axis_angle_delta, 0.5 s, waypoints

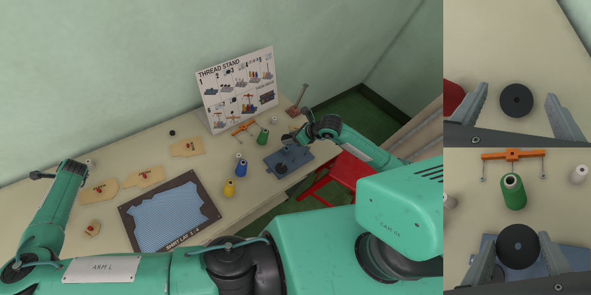R 561 -126 143, 41 35 -84, 65 -76 0, 54. L 471 842 70, 6 64 -77, 99 -11 -2, 73. Base. Camera 51 298 913, 54 -13 -83, -16 -99 5

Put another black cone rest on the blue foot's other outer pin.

right position: -3.3 -12.6 -2.6; rotation: -0.02 -0.01 -1.00 17.7; gripper: 4.5
left position: 0.0 0.0 0.0
base: 0.0 0.0 0.0
